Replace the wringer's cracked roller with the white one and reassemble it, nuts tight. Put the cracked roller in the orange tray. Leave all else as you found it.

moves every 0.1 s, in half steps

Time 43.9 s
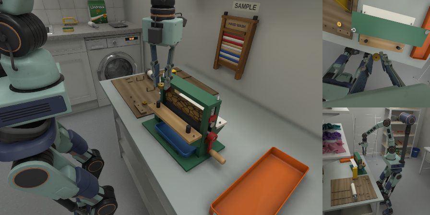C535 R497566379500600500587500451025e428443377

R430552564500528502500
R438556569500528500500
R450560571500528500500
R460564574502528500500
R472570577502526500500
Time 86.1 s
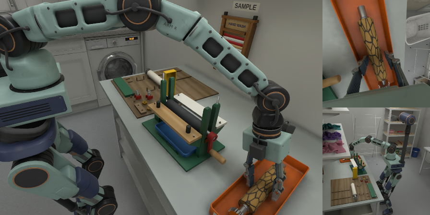C535 R575622325518596479560473425062e488513361

R498500500
R496488504
R494470506
R496446508
R496428506500502500500
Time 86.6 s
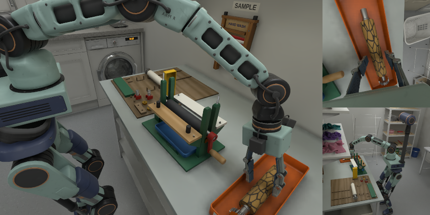C535 R574616326518596479560472425061e487506362

R496410508502506500500
R495398510504512500500
R491396518506516500500
R487398527506516498500
R482402539506518498500
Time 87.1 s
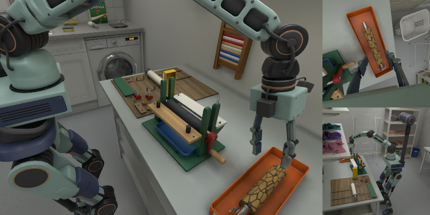C535 R572589330517597481551475418061e481489365

R477406549506520500500
R473416561506520500500
R470424568506522500500
R466430576506522500500
R462440580506522500500
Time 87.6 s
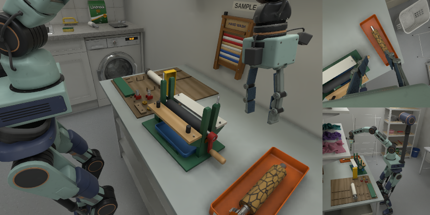C535 R564566347515597483533479408061e471473375

R459450586506524500500
R459458588506524500500
R459466592506524500500
R457472594508526500500
R455480594508526500500
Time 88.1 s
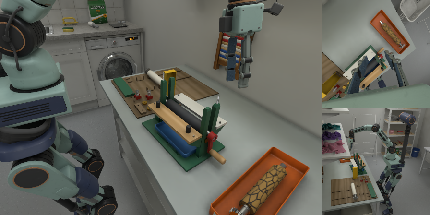C535 R553555371513598486511484402061e460462386

R455486598506526500500
R455490600506528500500e468486544
R455494600508528502500e470488542
R455502598508528502500
R455506596506528500500
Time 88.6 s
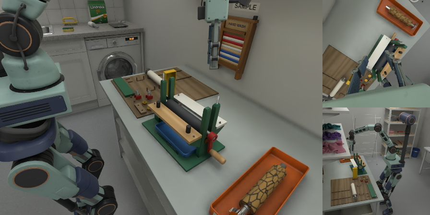C535 R541553398510599489485491402061e451457397

R453510598506528500500
R455512598506526500500
R457518598506526502500
R457520596506528502500
R455524596506528502500
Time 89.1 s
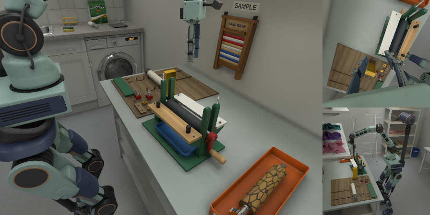C535 R529557425507599492460495409061e445457407

R455528596506526500500
R457530594506526500500
R457532594506526502500
R457536592504524502500
R457538592504524502500
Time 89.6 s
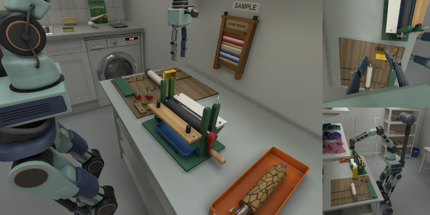C535 R517565451504600495438498421061e442461419

R459540590506524502500
R459544590506524500500
R459546586504522500500
R459548586504520502500
R461550586504518502500
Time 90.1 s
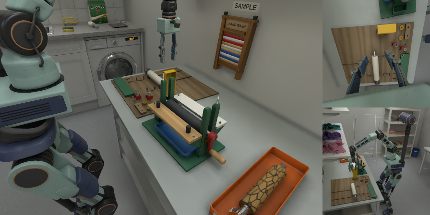C535 R506578476502600497423500436061e440470432

R461552584504518502500
R459556584504518500500
R461558582504516500500
R464562580502512500500
R466566576502508500500
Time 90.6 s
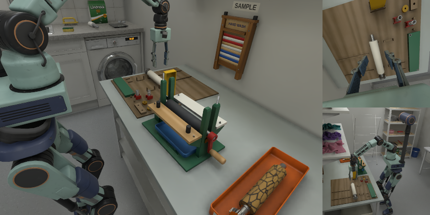C535 R496593499501600499414500449061e438485445

R468570570502504500500
R473568561
R482552539
R491534520502500500500
R498514506
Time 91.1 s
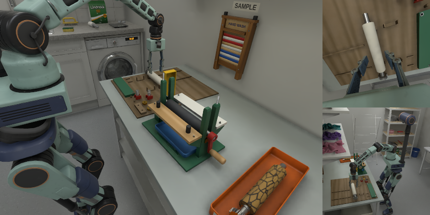C535 R490609512500600499413500451061e438500453

hold
hold
hold
hold
hold
R502500498
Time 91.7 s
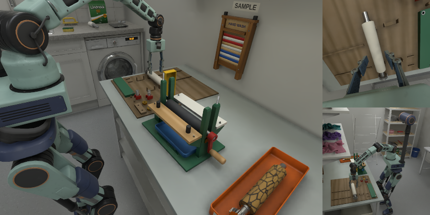C535 R490609512500600500413500451061e438500453

hold
hold
hold
R500524500
R500546500
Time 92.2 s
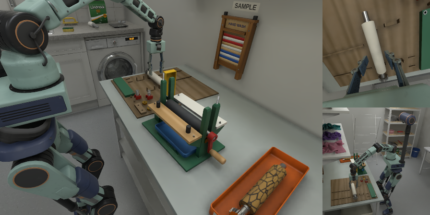C535 R490613512500600500413500451061e438501453

R500552500
R500540502
R500524500
hold
hold
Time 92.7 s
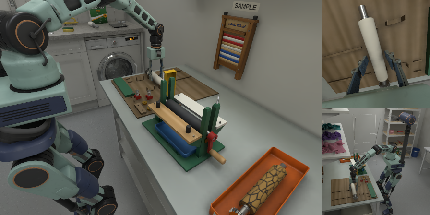C535 R490620512500600500413500451061e439507454

R498498500502500500460
R498500500500500500460
R500500500500500500460
R500500500500500500460
R500500500500500500490
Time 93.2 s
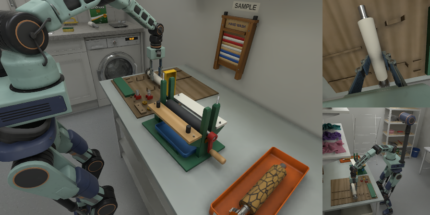C535 R490620512500600500413500451043e439506454

R500500500500500500490
R500500500500500500490
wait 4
R500480500
R500454500
R502422494
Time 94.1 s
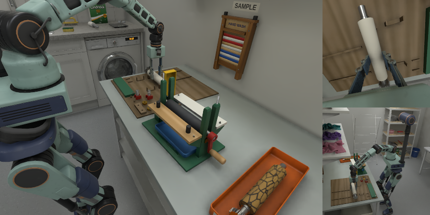C535 R490616512500600500413500451042e439503454

R501400482
R502396464500498500500
R503398450
R505408436498498500500
R508416428
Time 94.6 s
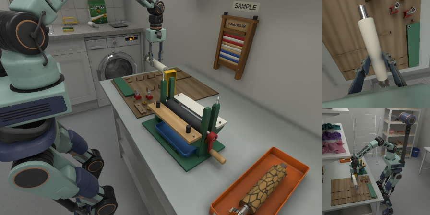C535 R490593503501600501413501450042e435482445

R508422420498498500500
R508428418500498500500
R513432415500498500500
R515436411
R515442409498498502500
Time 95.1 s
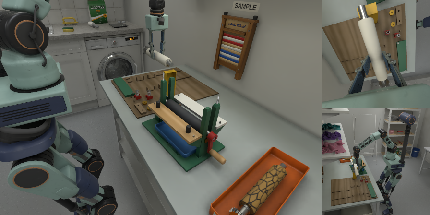C535 R493573479501600501415501448042e431463429

R517446409498496502500
R519448405
R521450403498498500500
R521454401
R523460403498498500500
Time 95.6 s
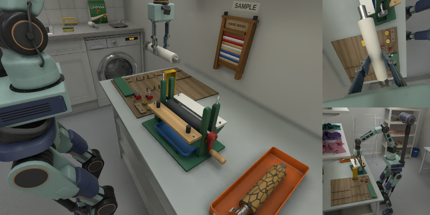C535 R498560453500600500416501446042e429452413

R525464401500498500500
R527466399500498500500
R529470399
R531476400498498500500
R533482400
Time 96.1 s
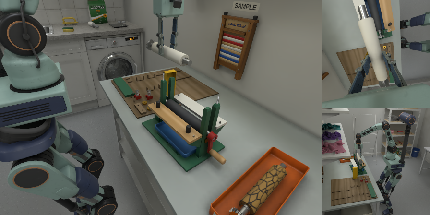C535 R505553425500600501417500444042e428447401

R535486400498498500500
R537494400
R539502402500498498500
R541516404
R539528412
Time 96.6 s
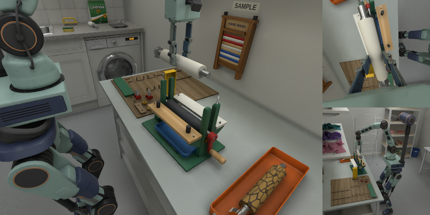C535 R515553398500600501418501442042e435448395

R532542434498500500500
R523550453e540522510
R509538478e525516511
R502520492
hold
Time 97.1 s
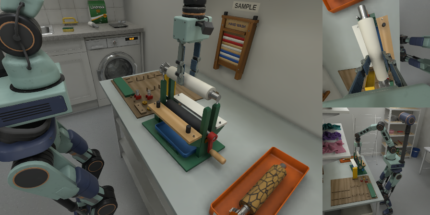C535 R520564387500600500418500442042e444452396

hold
hold
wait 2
R498496502
hold
hold
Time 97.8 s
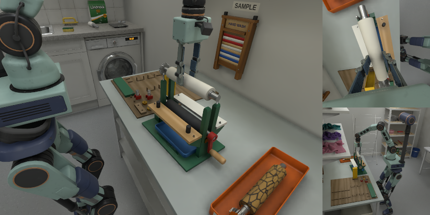C535 R520565387500600500418500442042e443452396

hold
R498504498
R498516498
R498530500498500498500
R500536500
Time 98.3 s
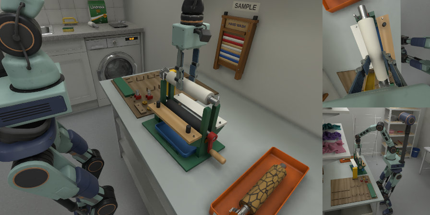C535 R520570387501600499418500442042e445453396

R498534500500500500500
R498524498
R500510500
hold
hold
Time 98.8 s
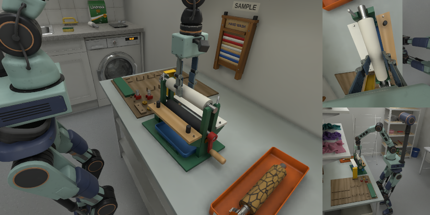C535 R520575387501600500418500442042e448455397

hold
R498516500
R498538500
R500550500
R500546498
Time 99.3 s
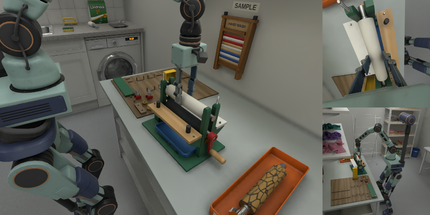C535 R520583387500600500418500442042e452458398

R498532500
R498520500
hold
R500500498
R500496500
